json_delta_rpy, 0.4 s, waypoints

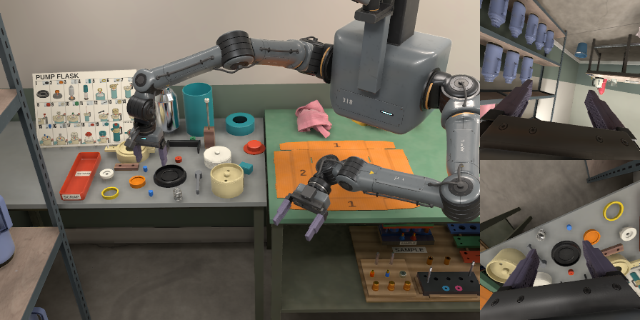R 531 -541 921, -10 -7 -99, 41 -91 2, 78. L 537 20 924, 92 0 -39, 0 100 0, 94. Base. Camera 1435 575 1876, -64 -52 -57, -62 79 -3

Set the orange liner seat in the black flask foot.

{"right": {"position": {"x": -20.0, "y": -103.4, "z": -104.6}, "rotation": {"roll": 2.8, "pitch": -4.8, "yaw": -13.1}}, "left": {"position": {"x": 0.3, "y": 0.2, "z": 0.0}}, "base": {"forward": 0.0, "left": 0.1, "turn_left": 0.0}}
